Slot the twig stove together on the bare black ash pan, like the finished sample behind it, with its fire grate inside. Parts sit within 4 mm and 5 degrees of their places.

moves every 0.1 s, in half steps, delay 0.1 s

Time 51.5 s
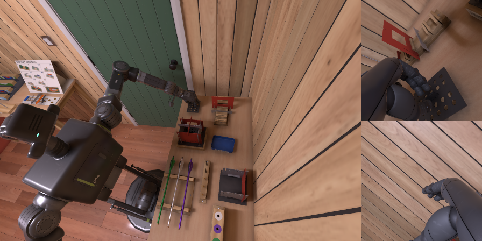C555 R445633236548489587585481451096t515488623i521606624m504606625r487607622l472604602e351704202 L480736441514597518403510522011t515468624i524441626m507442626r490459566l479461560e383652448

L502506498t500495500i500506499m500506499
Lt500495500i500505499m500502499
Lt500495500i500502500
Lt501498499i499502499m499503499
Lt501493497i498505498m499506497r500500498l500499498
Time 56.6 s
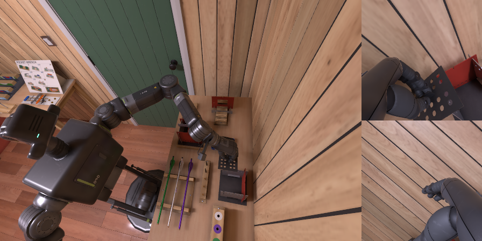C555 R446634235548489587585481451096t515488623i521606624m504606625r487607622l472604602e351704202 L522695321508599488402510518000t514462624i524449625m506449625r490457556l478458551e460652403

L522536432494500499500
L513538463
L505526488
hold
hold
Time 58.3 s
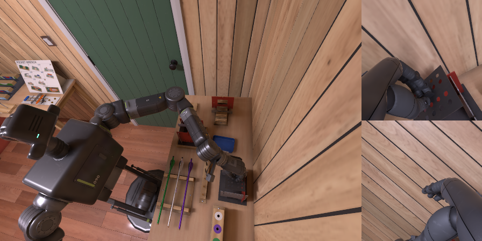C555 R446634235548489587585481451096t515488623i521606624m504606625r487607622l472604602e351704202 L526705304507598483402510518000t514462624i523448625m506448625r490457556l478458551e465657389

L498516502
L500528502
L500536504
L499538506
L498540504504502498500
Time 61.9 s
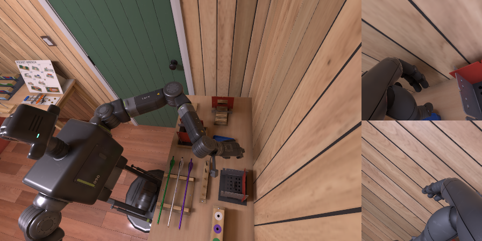C555 R446633235548489587585481451096t515488623i521606624m504606625r487607622l472604602e351704202 L528700331514598513402515487026t515474624i523433625m506432625r490460565l478460558e464652392

L503484625491456493500e470498570
L501488625491456493500l501501501e466500567
L501490625491456493500e464498563
L501494627491458493500
L501496629491456493500
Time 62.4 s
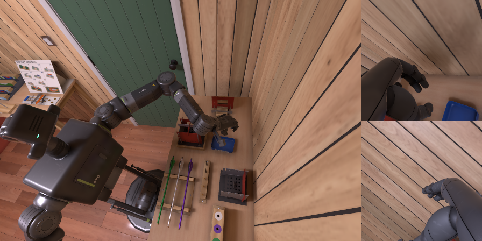C555 R446634235548489587585481451096t515488623i521606624m504606625r487607622l472604602e351704201 L528697364515598510416518449026t515474624i523433625m506433625r490460566l479461560e456651411

L501500627491456493500
L503502625491456493500
L501506625491458493500e462498543
L501506625491458493500e467496535
L501510627491456493500e471496530
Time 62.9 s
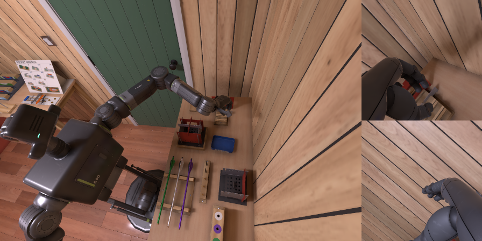C555 R446634236548489587585481451096t515488623i521606624m504606625r487607622l472604602e351705201 L528698397518598507443516420026t515474624i523433625m506433625r490460566l479461560e445651424

L501516623491458493500
L502524619493460493500
L500528610493462493500
L501534584495470494500
L499536558496480496500
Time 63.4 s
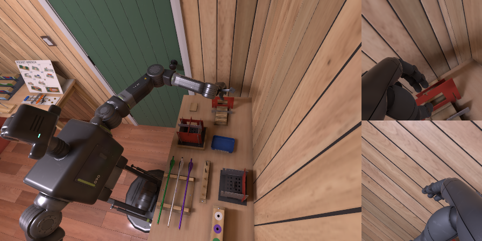C555 R446633236548489587585481451096t515488623i521606624m504606625r487607622l472604602e352705201 L529704428521597506476511404026t515474624i523433625m506433625r490460566l479461560e439652429

L500524528498490498500
L499508508500496500500
hold
hold
hold
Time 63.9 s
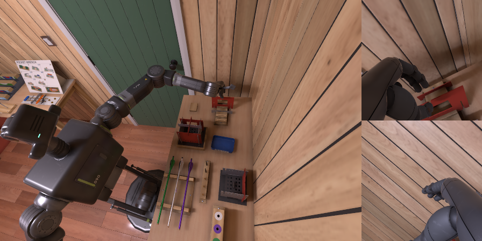C555 R446633236548489587585481451096t515488623i521606624m504606625r487607622l472604602e352705201 L529708433522597506483510402026t515474624i523433625m506433625r490460566l479461560e439654430

hold
L500496496
L501496494
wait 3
L498510498t500496500i500504500m500505500
L500522498498500498500
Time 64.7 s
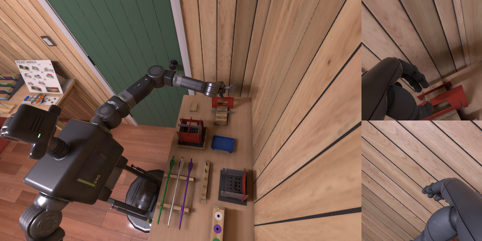C555 R446633236548489587585481451096t515488623i521606624m504606625r487607622l472604602e352705201 L529708433522597506483510402026t515474624i523433625m506433625r490460566l479461560e439654429

L500532498t500496500i500504500m500505500
L500534498t500496500i500504500m500505500
L498528498t500496500i500504500m500505500
L498516498t500496500i500505500m500505500
L498506500t500496500i500505500m500505500
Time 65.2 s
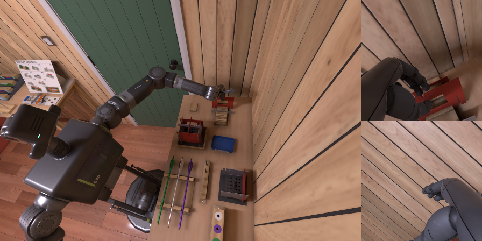C555 R446633236548489587585481451096t515488623i521606624m504606625r487607622l472604602e352705201 L529716432523597506483510402013t515468624i523440625m506441626r490460566l479461560e440656429

Lt500496500i500505500m500505500
Lt500496500i500505500m500505500
Lt500496500i500505500m500504500
Lt500496500i500504500
Lt500496498i500502499m500503498
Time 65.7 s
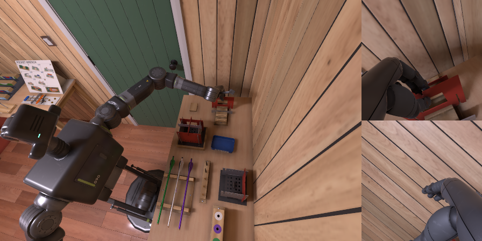C555 R446633236548489587585481451096t515488623i521606624m504606625r487607622l472604602e352705201 L529717433523597506483510402000t515462624i524447626m506447626r490460566l479461560e440656429

Lt501487495i498505497m500506496r500500497l500499498
Lt502480491i497509495m499510494l501500497
Lt502479491m499510494r500500497l501500497
L500494498i498509496r500500497l501500497
L498484498r500500497
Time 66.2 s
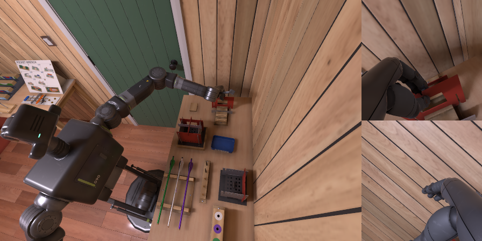C555 R446633236548489587585481451096t515488623i521606624m504606625r487607622l472604602e352705201 L529717433523597506483510402000t515460623i523448625m506448625r490460564l479461557e440656429

L498472498r500500497l500500498
L498458498r500500497l500500498
L498452498
L498466498r500499497l500499498
hold
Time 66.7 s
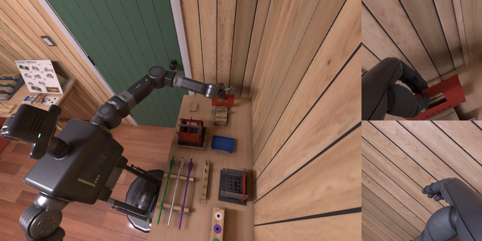C555 R446633236548489587585481451096t515488623i521606624m504606625r487607622l472604602e352705201 L529711433523597506483510402000t515460623i523448625m506449625r490460559l479461554e439655429

hold
Lm499510495r499499499l500499499
L498492496t502482493i499508497
L496476482500506500500t502485494i499507497m499508496r500499499l500499499
L493456461500514500500t502487495i499506498m500507496r500499499e495480506
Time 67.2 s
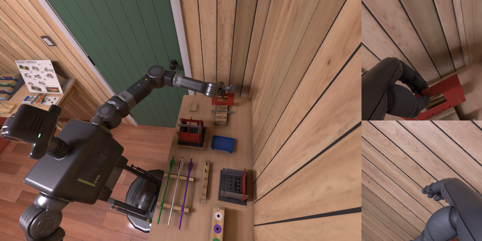C555 R446633236548489587585481451096t515488623i521606624m504606625r487607622l472604602e352705201 L529709433523597506483510402000t515460623i523448625m506449625r490458557l478459552e439654430

L490446433500524500500t501488496i499505498m500506497e495480506
L488444409500532500500t501489496r500499499
L485454394500536500500t501490496m500505497
L486454386500540500500t501490497i499504499
L484462384500540502500t501491497m500505498
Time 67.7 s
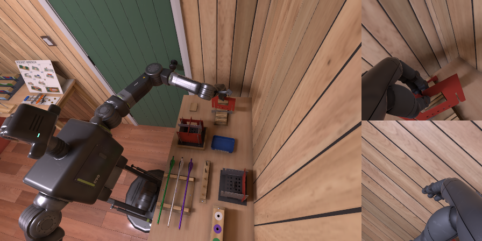C555 R446633236548489587585481451096t515488623i521606624m504606625r487607622l472604602e351705202 L527697414524597500461510408000t515461624i524448625m506449625r490457556l478458551e437651431

L486464384500540502500
L486468382500542500500
L486468380500542500500e524490478
L484470382500542500500e524486478
L484472382498542500500
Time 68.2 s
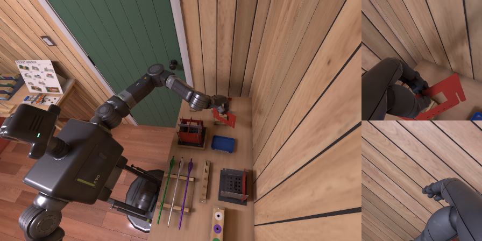C555 R446633236548489587585481451096t515488623i521606624m504606625r487607622l472604602e351704202 L524689384522597493431510429000t515461624i523448625m507449625r490457556l478458551e442650427

L484476382498542502500
L486476382500542502500t500491497m499504497
L486476380500542500500
L484480380498542500500e534492457
L484482380498542500500e534488451
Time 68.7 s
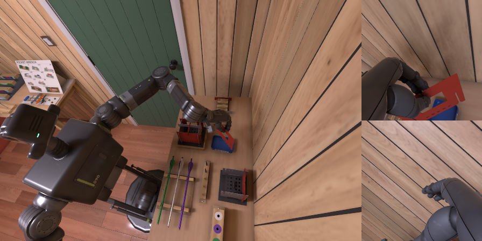C555 R446634236548489587585481451096t515488623i521606624m504606625r487607622l472604602e351704202 L521683353517597485409509459000t515461624i523448625m506448625r490457556l478458551e450648418

L486484380500542500500
L486488380500544500500
L484496382498544500500
L485502390498540500500
L486510402498534500500e523502448
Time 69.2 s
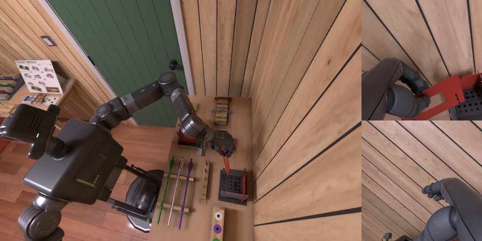C555 R446634235548489587585481451096t515488623i521606624m504606625r487607622l472604602e351704202 L517681321509597480400509497000t515461624i523448625m506448625r490457556l478458551e460647404

L490524433500524500500
L493528463500514500500
L497522490
L498506500
L498498504498500498500
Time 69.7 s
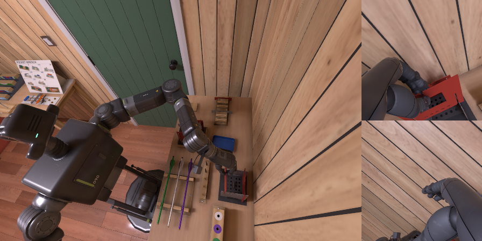C555 R446634235548489587585481451096t515488623i521606624m504606625r487607622l472604602e351704202 L516687305505598479402508516000t515461624i523448625m506448625r490457556l478458551e463649395

hold
hold
hold
hold
hold
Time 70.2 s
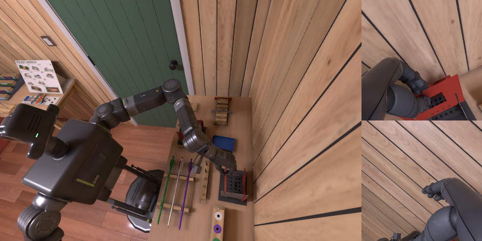C555 R446634235548489587585481451096t515488623i521606624m504606625r487607622l472604602e351704202 L516687305506597478402509516000t515461624i523448625m506448625r490457556l478458551e463650395

L497496506
hold
hold
hold
L500494500496506502500
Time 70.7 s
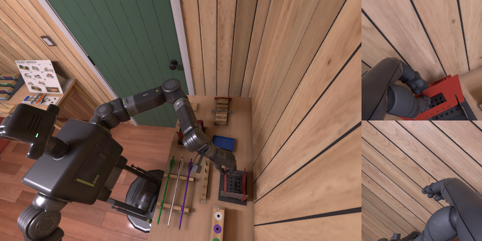C555 R446634235548489587585481451096t515488623i521606624m504606625r487607622l472604602e351704202 L516687306506597478402509516000t515461624i523448625m506448625r490457556l478458551e463650396

L504494500492512503500
L504498502m500504499
L500504504
L496510502
L498518502
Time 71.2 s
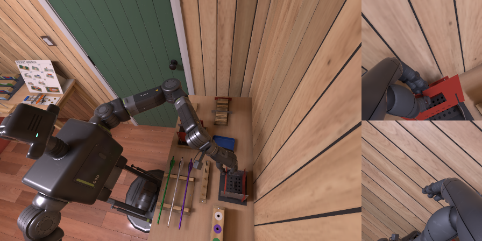C555 R446634235548489587585481451096t515488623i521606624m504606625r487607622l472604602e351704202 L516687305503597474403509521000t515461624i523448625m506448626r490457556l478458551e462651397

L498528502498500498500
L498538502
L496546502
L496546502
L498544502
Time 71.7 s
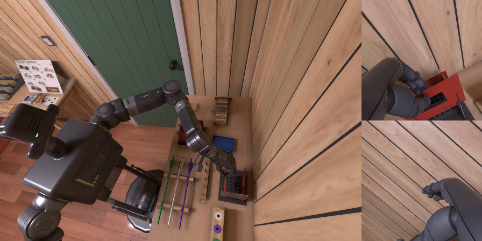C555 R446634235548489587585481451096t515488623i521606624m504606625r487607622l472604602e351704202 L516696305504596473403509521000t515461624i523448625m506448626r490457556l478458551e462655398

L500536500500500502500e503508494
L500530500502500504500
L500526500502500504500
L498528502
L498534502
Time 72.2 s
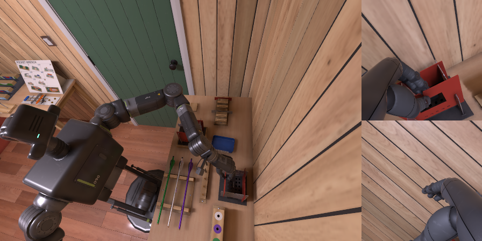C555 R446634235548489587585481451096t515488623i521606624m504606625r487607622l472604602e351704201 L516706305501597474402507521000t515461624i523448625m506448626r490457556l478458551e462658397

L496536502
L496536502498500496500
L496534502499500494500
L496528502
L496518502498500498500
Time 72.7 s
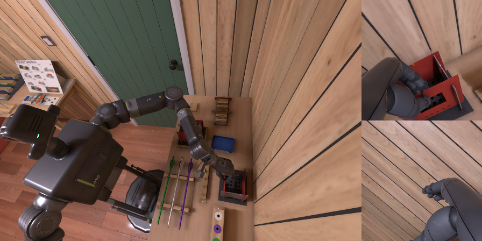C555 R446634235548489587585481451096t515488623i521606624m504606625r487607622l472604602e351704202 L516716305503596474403509521000t515461624i523448625m506448626r490457556l478458551e461664397

L498506502
L498500502
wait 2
Lt501496499i500502499m500502499
Lt500501500i500500501m500501500
L498498502i500499500m500499500
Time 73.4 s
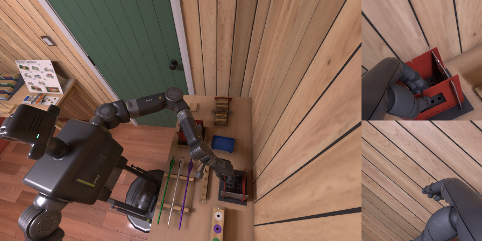C555 R446634235548489587585481451096t515488623i521606624m504606625r487607622l472604602e351704202 L516719305504596473403510521000t515461624i524448625m507448626r490457556l478458551e461665397

L498496502t500502500i500498500m500498500
Lt500502500i500496500m500497500
L498492500t500503500i500498499m500497500
L498472502t500508500i500487499m500490500r500501504l500501503
L499450508502498500500t500508500i500487499m500489499
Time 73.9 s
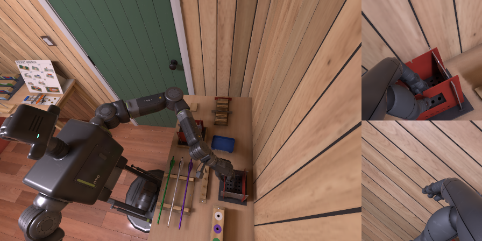C555 R446634235548489587585481451096t515488623i521606624m504606625r487607622l472604602e351704202 L516718305504596473403510521005t515465624i523446626m507444626r490457556l478458551e461665397

L501444534502486500500t500505500i500490499r500502507l501502506e498466520
L502450564504474502500t500502500i500497500m500497500
L504462595506464503500r500500503l500500503
L504472611506458505500r500500502l500500502
L506482619506454505500r500500502l500500502
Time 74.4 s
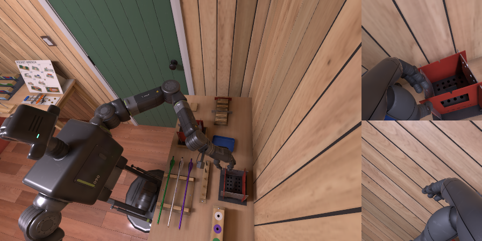C555 R446634235548489587585481451096t515488623i521606624m504606625r487607622l472604602e351704202 L517706320508597478400508501022t515472624i523435625m507435625r490459563l478460557e459659404

L506488619508454505500e474484546
L506494617508454505500r500500502e474484542
L508496619508452505500e475488538
L506502617508454505500e475494534
L508504619510454505500e475496532
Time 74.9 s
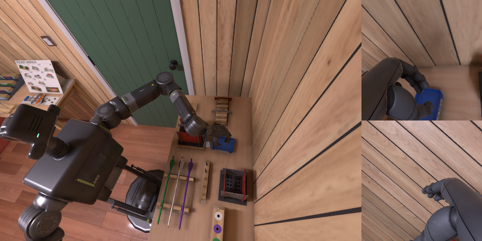C555 R446634235548489587585481451096t515488623i521606624m504606625r487607622l472604602e351704202 L518704351511599487408505461022t515472624i523435625m507435625r490459566l479461559e451655416

L508508619510454505500e477494528
L508508617508454505500
L508512617508454505500
L508514615508454505500
L508520613508454505500
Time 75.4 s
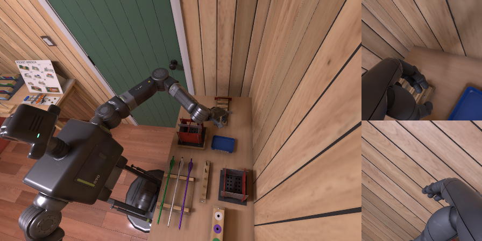C555 R446633236548489587585481451096t515488623i521606624m504606625r487607622l472604602e351704201 L520707383510599498432506427022t515472624i523435625m507435625r490459566l479461559e445655424

L508526613508456505500
L506532613508456503500
L506538611508456503500e500502500
L507548599508460503500
L508556587508466503500
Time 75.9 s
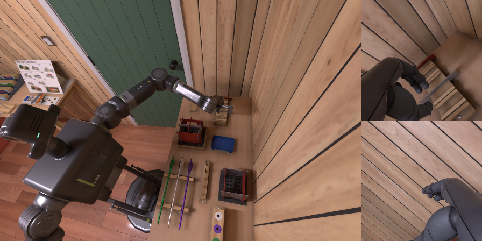C555 R446633236548489587585481451096t515488623i521606624m504606625r487607622l472604602e351704201 L521716413505600507466509406022t515472624i523435625m507435625r490459566l479461559e443656426

L503562560506476503500
L501556536504486500500
L501534512
L500512502500498500500
hold
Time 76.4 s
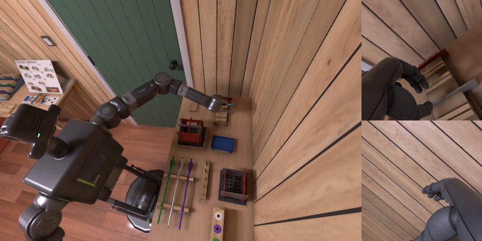C555 R446634236548489587585481451096t515488623i521606624m504606625r487607622l472604602e351704201 L522729425502599511480511403022t515472624i523435625m507435625r490459566l479461559e445661423

hold
L498496498
hold
L500504498t500496500i500505500m500505500
L500516498500502498500
L500528496t500496500i500506500m500506500
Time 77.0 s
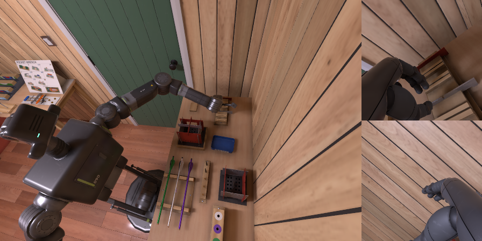C555 R446633236548489587585481451096t515488623i521606624m504606625r487607622l472604602e351704201 L522730424502599511481511403018t515470624i523437626m507437626r490459566l479461559e445661422

L500534498t500496500i500506500m500506500
L500532498i500506500m500506500
L500522500t500496501i500506500m500506500
L498512498t500496500i500506499m500506499
Lt500496500i500505500m500504500
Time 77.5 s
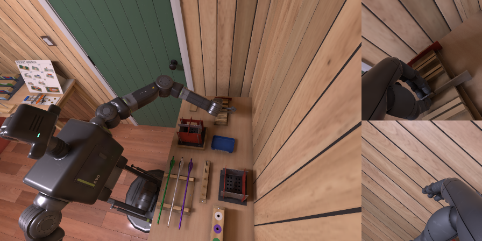C555 R446633236548489587585481451096t515488623i521606624m504606625r487607622l472604602e351704201 L523737424503599511480511403003t515464625i524446626m507446626r490459566l479461559e446664420

Lt500495500
Lt500495500i500501500m499501500
Lt500493498i499506498m499505498r500500499
Lt502480491i497512495m499512494r500500497l500500498
Lt504468483i495517492m498517490
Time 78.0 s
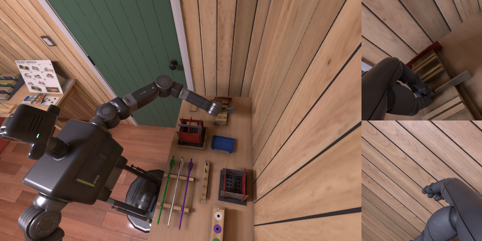C555 R446634235548489587585481451096t515488623i521606624m504606625r487607622l472604602e351704201 L523737424503599510480511403000t515462625i524449626m506449626r490459566l479461559e446664420

Lt505464480i494517491m498517489r500500497l501500497
L498498500i495516492m497515490r500500497
L498486500t504465481l501499498
L498470500r500500497l500499498
L498456498
